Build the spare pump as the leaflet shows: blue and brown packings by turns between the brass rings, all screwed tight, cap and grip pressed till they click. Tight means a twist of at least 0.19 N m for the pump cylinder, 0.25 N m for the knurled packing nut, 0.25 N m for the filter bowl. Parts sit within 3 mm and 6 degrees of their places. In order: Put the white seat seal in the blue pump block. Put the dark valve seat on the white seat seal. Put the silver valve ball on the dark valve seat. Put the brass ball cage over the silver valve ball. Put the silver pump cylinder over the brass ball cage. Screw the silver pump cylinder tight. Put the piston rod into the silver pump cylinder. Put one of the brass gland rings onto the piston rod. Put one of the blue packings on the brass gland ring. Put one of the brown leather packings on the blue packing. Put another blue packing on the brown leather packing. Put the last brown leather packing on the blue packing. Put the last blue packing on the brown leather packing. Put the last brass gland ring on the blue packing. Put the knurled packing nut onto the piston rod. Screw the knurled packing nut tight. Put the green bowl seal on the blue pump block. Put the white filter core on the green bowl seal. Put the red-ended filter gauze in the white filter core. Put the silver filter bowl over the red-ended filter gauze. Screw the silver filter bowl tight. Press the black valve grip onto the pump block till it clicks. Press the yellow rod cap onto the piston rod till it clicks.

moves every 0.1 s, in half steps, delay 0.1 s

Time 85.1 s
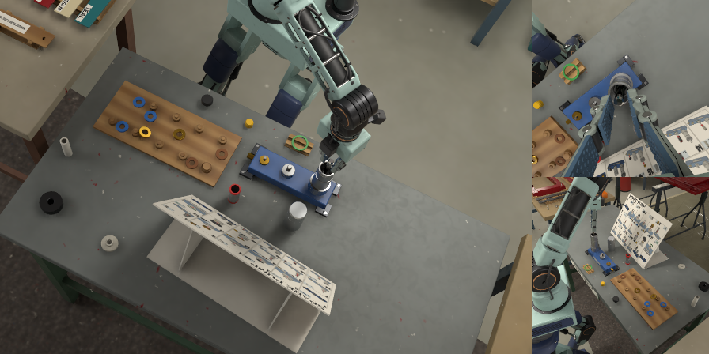C565 R576821406508599507566500425023e521722469

R418476536499494502508
R404498540500492500500e461476565
R401512541500490500503e462484559
R401520541499490502500e468488558
R404522540498490503503e472490553
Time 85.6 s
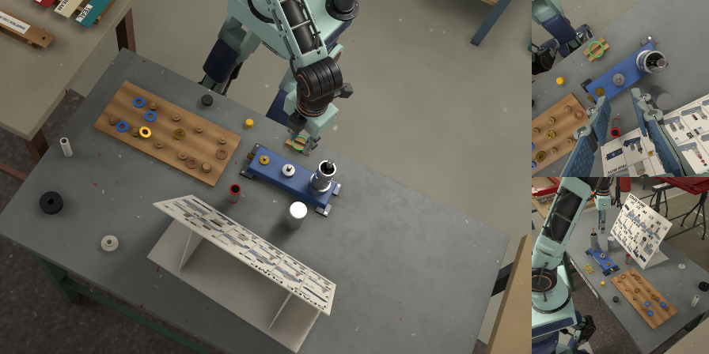C565 R554814414507600505571499429034e514714486

R402528539498488503500
R405532539499488502504
R407534539499488502500
R408536538498488503503e472504537
R408540538498488503500e467510534
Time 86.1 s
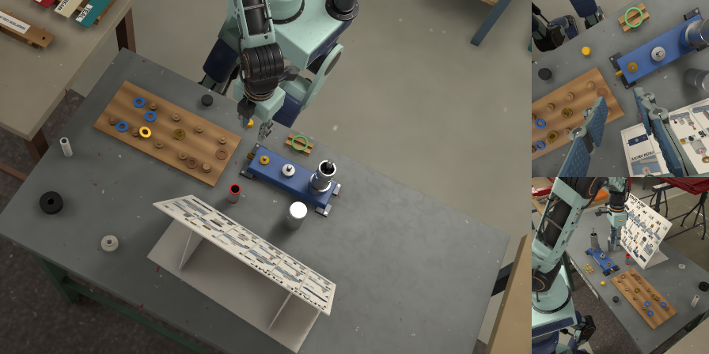C565 R528822425505600503578498437041e506713499

R411542537498488503500e466512529
R413546536498490503500e466514524
R416550535498490503500e465518522
R417556534498490503500e462524518
R421564531498490503504
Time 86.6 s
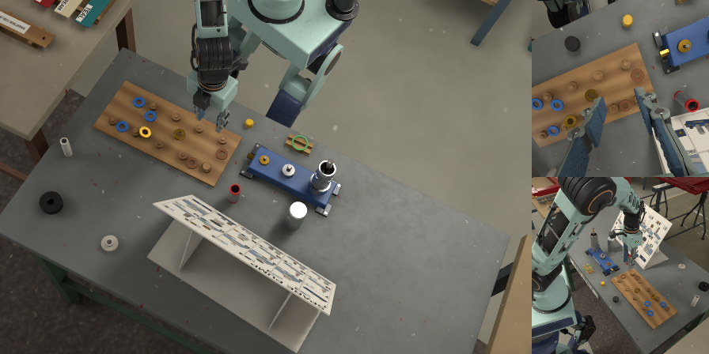C565 R503834435502600501584499446044e496716508

R432572526499492502500
R446574523499494502500
R467560514498496503497
R487540507
R497520501
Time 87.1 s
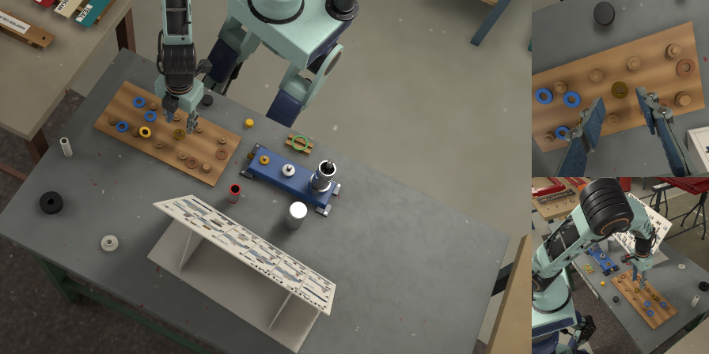C565 R487853441501600500588499452048e485725508

hold
hold
hold
hold
hold
R501512498e489512496
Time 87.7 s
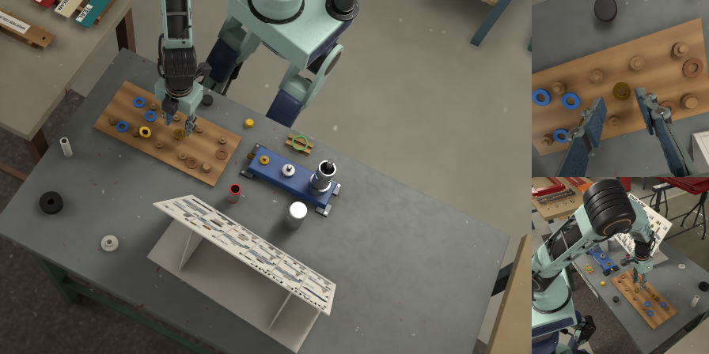C565 R486856442500600500588500452045e485726507

R501524498
R501536498
R501540498500498500500
R501534498
R501520498
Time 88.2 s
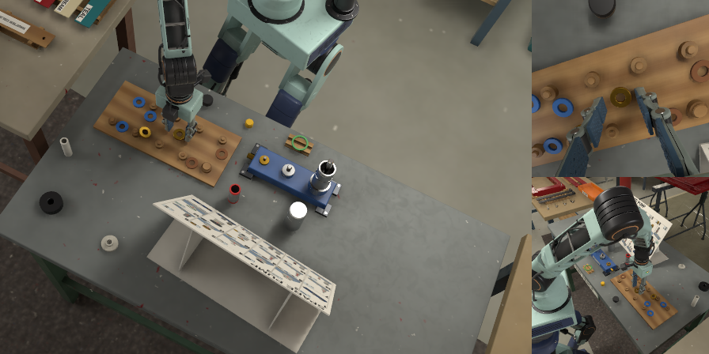C565 R487864441500600500588500453045e481730503

R500508500
R500502500
hold
hold
R500500500500500500476
hold
